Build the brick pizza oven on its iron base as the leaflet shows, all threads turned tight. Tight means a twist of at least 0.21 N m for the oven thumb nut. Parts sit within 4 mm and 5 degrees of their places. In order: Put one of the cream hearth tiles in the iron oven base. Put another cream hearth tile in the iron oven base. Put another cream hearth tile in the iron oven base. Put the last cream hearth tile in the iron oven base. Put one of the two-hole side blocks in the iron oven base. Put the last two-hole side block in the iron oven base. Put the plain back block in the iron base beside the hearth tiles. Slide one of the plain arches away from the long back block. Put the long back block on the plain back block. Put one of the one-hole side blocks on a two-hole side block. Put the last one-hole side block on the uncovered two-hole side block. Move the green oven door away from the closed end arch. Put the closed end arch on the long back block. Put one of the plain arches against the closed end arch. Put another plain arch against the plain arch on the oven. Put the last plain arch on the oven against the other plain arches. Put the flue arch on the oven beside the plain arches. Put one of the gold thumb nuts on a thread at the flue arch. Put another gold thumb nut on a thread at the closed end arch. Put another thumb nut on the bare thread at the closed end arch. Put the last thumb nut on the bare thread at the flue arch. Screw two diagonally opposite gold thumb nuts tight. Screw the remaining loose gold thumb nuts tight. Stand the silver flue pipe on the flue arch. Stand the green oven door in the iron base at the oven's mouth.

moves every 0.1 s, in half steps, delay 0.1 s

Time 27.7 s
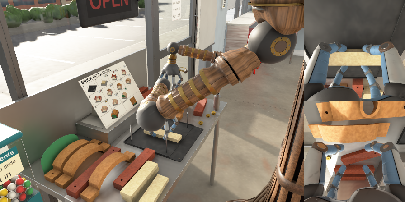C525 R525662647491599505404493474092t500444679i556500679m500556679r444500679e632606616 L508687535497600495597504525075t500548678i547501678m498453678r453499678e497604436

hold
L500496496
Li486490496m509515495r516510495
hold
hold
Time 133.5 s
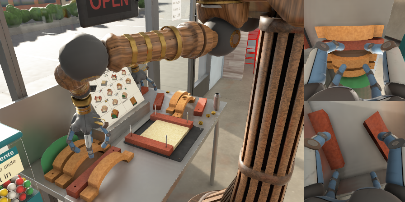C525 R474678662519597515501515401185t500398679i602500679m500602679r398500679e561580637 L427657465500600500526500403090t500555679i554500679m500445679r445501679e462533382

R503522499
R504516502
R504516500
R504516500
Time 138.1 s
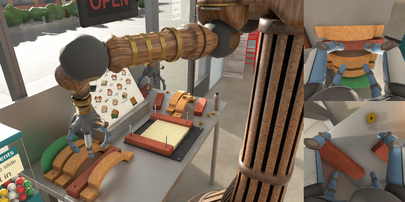C525 R493680691501600500473500404185t500398679i602500679m500602679r398500679e584585646 L427657465500600500526500403090t500555679i554500679m500445679r445501679e462534381

R503498499
hold
R501500498
R502510496
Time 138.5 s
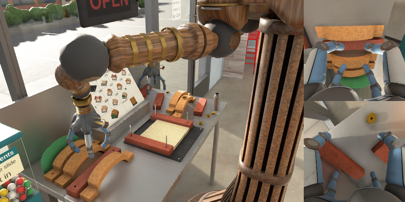C525 R493680691500600500473500404185t500398679i602500679m500602679r398500679e585585647 L427656465500600500526500403090t500555679i554500679m500445679r445501679e462534381

R502520496
R502520496
R501516498
R502512501
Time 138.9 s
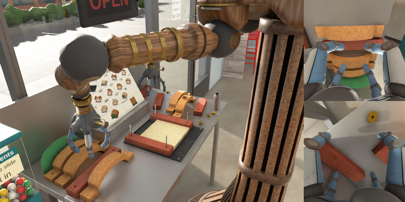C525 R493684690500600500474500404185t500398679i602500679m500602679r398500679e584587645 L427656465500600500526500403090t500555679i554500679m500445679r445501679e462534381

R503510499
R511506494e502500501
R520502489e517500505
R523496488
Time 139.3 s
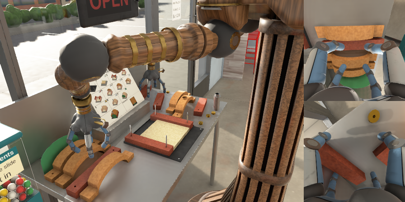C525 R494687690500600500473500404185t500398679i602500679m500602679r396500679e586588646 L427657465500600500526500403090t500555679i554500679m500445679r445501679e463534381

R523496488
R523498488r506500501
R525498487
R525498487r508500502
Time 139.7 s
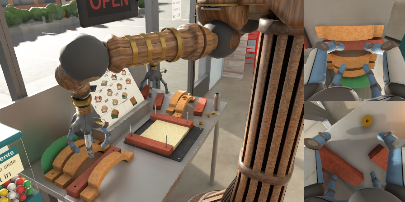C525 R498687687500600500473500404185t500398679i602500679m500602679r393499678e592589647 L427656465500600500526500403090t500555679i554500679m500445679r445501679e463534381

R525496487r508501502
R523496488r508501502
R522498490r509501502
R515498491
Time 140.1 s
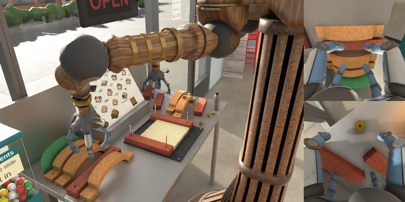C525 R502687685500600500473500404185t500398679i602500679m500602679r395500678e597590647 L427656465500600500526500403090t500555679i554500679m500445679r445501679e463534381

R508496497r509500502
R500484500
R497472503
R497468503
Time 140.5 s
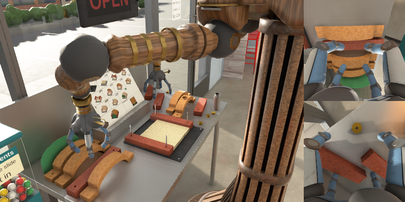C525 R504686685500600500473500404185t500398679i602500679m500602679r399500679e599590647 L427656465500600500526500403090t500555679i554500679m500445679r445501679e463534381

R500472500
R501482498r496500500
Rr494500499
hold
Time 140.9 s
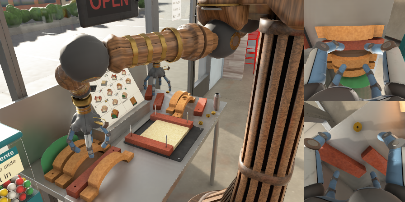C525 R503680685500600500473500404185t500398679i602500679m500602679r402500680e599588648 L427656465500600500526500403090t500555679i554500679m500445679r445501679e462534382

hold
R497480501500504500500t500506500i494500500m500494500r505500500e489486504
R492464503500508500500t500512500i489500500m500489500r511500500e486478507
R486466507500518500500t500511500i488500500m500488500r511500500
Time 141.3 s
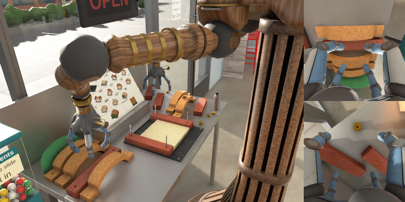C525 R502677685500600500471500404178t500402679i598500679m500599679r402500679e599586650 L427656465500600500526500403090t500555679i554500679m500445679r445501679e462534382

R480478507501530498500t500508500i488500500m500489500r511500500
R476486509499534497500t500504500i488500500m500488500r511500500
R478492510499534497500t500504500i488500500m500488500r511500500
R476496509501536498500t500506500i488500500m500488500r511500500
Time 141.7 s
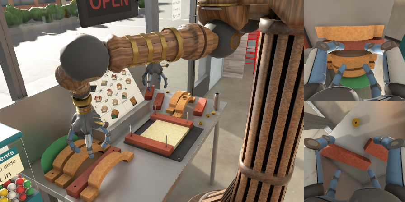C525 R498674687501600500454500411155t500412679i585500679m500586679r414500679e594585649 L427656465500600500526500403090t500555679i554500679m500445679r445501679e462534382

R476498509501536498500t500508500i488500500m500488500r512500500
R478500510501534498500t500509500i488500500m500488500r512500500
R478502510503532497500t500509500i488500500m500488500r512500500
R476510509503526497500t500509500i488500500m500488500r512500500
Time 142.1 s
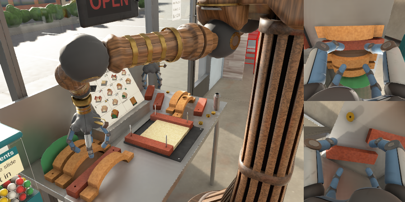C525 R493673690503600499431501427131t500420679i570500679m500571679r428500679e585584647 L427656465500600500526500403090t500555679i554500679m500445679r445501679e462534381

R479516508501518498500t500508500i489500500m500488500r512500500
R489510504t500511500i495500500m500495500r505500500
R499500502502502501500t500512500i496500500m500495500r505500500
Rt500512500
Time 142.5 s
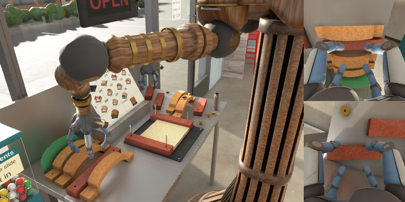C525 R488676691504600499421503438104t500434679i558500679m500558679r441500679e576584644 L426657465500600500526500403090t500555679i554500679m500445679r445501679e462534381

Rt500502499i494500499m500493499r507500499
Rt500507498i486500497m500486497r515500497
R501506498t500503500i498500500m500498500r503500500
R503520499i504500501m500505501r496500501
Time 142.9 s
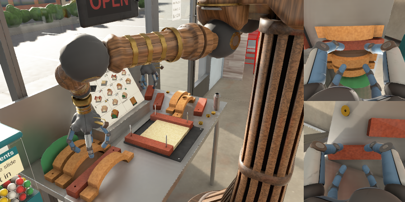C525 R488676692504600500421503438085t500444678i549500677m500548677r452500678e576584644 L427656465500600500526500403090t500555679i554500679m500445679r445501679e463534381

R503532499e480504487
R504534500
R504528502i502500500
R503524499
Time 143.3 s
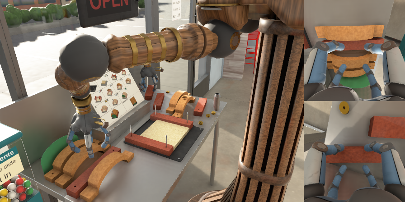C525 R488683692504600499421503438091t500445679i555500679m500555679r445500679e573585642 L427656465500600500526500403090t500555679i554500679m500445679r445501679e463534381

R503518497
hold
hold
hold
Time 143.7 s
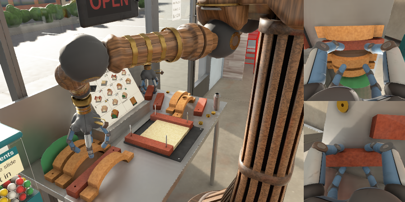C525 R488686692504600499421503438091t500445679i556500679m500555679r445500679e573587641 L427656465500600500526500403090t500555679i554500679m500445679r445501679e463534381

Rt500505500i496500500m500496500r505500500
Ri495500500m500495500
Rt500505500m500495500r505500500
Rt500505500i495500500m500495500r501500500
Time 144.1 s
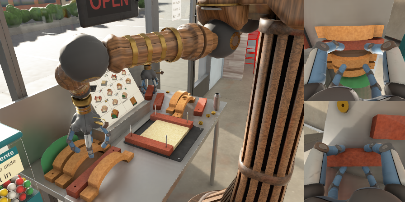C525 R488686692504600500421503438083t500450679i551500679m500552679r448500679e573587641 L427656465500600500526500403090t500555679i554500679m500445679r445501679e463534381

R503498499t500505500i495500500m500500499
Rt500500499i495500500m500501500
Rt500505498i494500498m500491498r509499498
Rt500511496i486500495m500481495r519499494
Rt500517494i477500491m500473491r527499490
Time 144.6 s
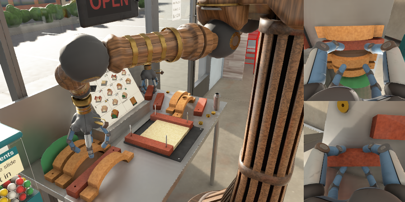C525 R488686692504600499421503438079t500452678i548500679m499550679r450501679e573587641 L427656465500600500526500403090t500555679i554500679m500445679r445501679e463534381

R503498499i478501492m501477492r524499491
R503490499t500516495i480503493m503479493
R503470499m504480493r521496493
R503442499i481504493r521495493
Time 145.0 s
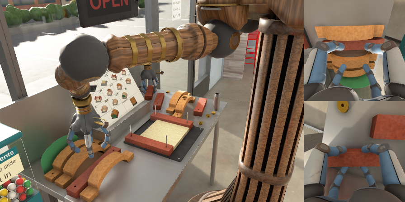C525 R488685692504600499421503438073t500454678i545498678m498547678r453503678e574586642 L427657466500600500526500403090t500555679i554500679m500445679r445501679e463534381

R503410499
R503396499i481505494m505479493r521493493e517460522
R501390498e510454522
R500390489e508454521
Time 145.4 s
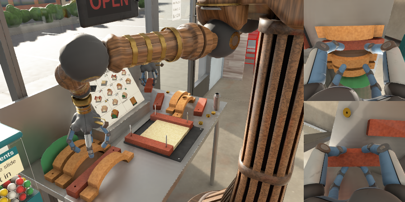C525 R489665692504600500421503438073t500454678i546498678m498547678r453503678e580579648 L427656465500600500526500403090t500555679i554500679m500445679r445501679e463534381

R499396467i481506493r521492493e516462518
R499414441e519478512
R498438414m506479492r521491492e517496505
R496460398e509508499
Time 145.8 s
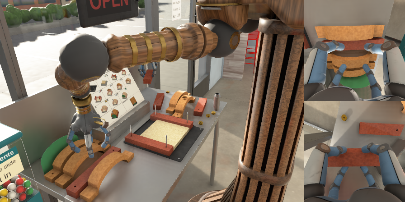C525 R488647680504600501421503438073t500454678i545498678m498546678r453503678e587575651 L427656466500600500526500403090t500555679i554500679m500445679r445501679e463534381

R495478391i481507492m507479492r521490492e504514495
R495486389e499516493
R496490387e493518491
R495490389e487516490
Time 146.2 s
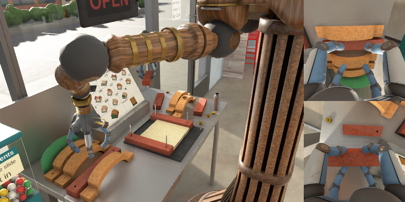C525 R487644656504600501421503438073t500454678i545498678m498546678r453502678e589578651 L427656465500600500526500403090t500555679i554500679m500445679r445501679e463534381

R494490387i481508493m508480492r521489492e483518488
R494490387497500501500e478520486
R495488389497506501500e474518484
R496488392498512499500e468518482
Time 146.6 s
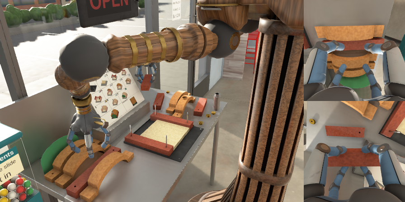C525 R486643635503600501421503439073t500454678i545498678m498546678r453502678e587582649 L427656465500600500526500403090t500555679i554500679m500445679r445501679e463534381

R497490390498516499500i481509493m509480493r521488492e465496491
R495490389498518499500e462488492
R496488392498518499500e456496486
R497488390497518501500i481510493m510480493r521487492e453486488
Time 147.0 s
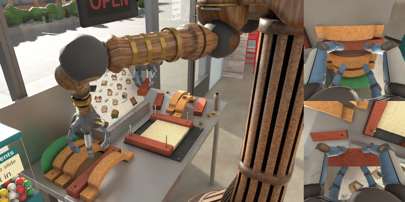C525 R485642611504600500414503450073t500454678i545498678m498546678r453502678e581582647 L427656465500600500526500403090t500555679i554500679m500445679r445501679e462534381

R496488392497520501500e449484487
R497488394498520499500e447498477
R498490393498518499500m511479492r521486491e444512467
R496492392497518501500e440490472
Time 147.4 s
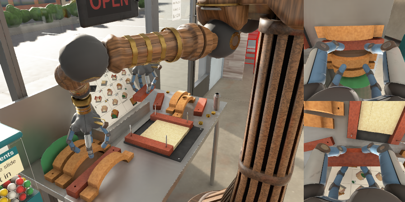C525 R483640584504600499406503465073t500454678i546499678m498547678r453502678e568582641 L427657465500600500526500403090t500555679i554500679m500445679r445501679e462534381

R497500394497518501500e439482474
R499514402498512499500e444506463
R500542415498506499500i481511492m512480492r521486492e457530458
R498568438e473540460
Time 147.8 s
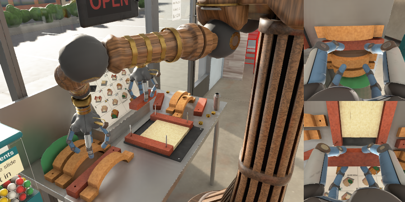C525 R482644564504600499404503474073t500454678i546499678m498546678r453502678e558581636 L427657465500600500526500403090t500555679i554500679m500445679r445501679e462534382

R500586470e497544472
R505592493499500502500e512542483
R506584502e514536487
R503566503e510530487
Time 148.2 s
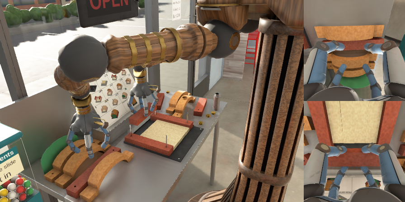C525 R482664557504600498403504475073t500454678i546499678m498547678r453502678e556590629 L426657465500600500526500403090t500555679i554500679m500445679r445501679e462534382

R501546503i481512492m513479492e507520490
R504530502e503514493
R502510501e501504498
hold
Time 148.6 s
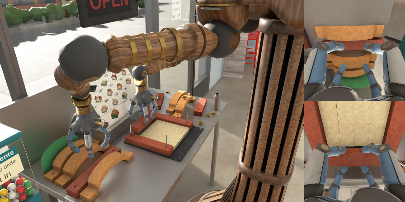C525 R482675557504600498403503475073t500454678i546499678m498547678r453502678e558595627 L426657465500600500526500403090t500555679i554500679m500445679r445501679e462534382

hold
Ri480513492m514479492
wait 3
R502496505
R501498509
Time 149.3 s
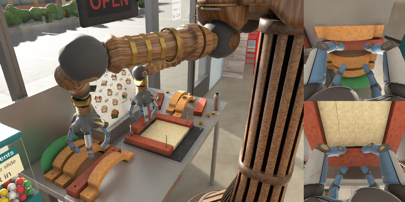C525 R482674558504600498403503475073t500454678i546499678m498547678r453502678e558596627 L426657465500600500526500403090t500555679i554500679m500445679r445501679e462534382

R501502507
R502506501
R503506499
R502506501
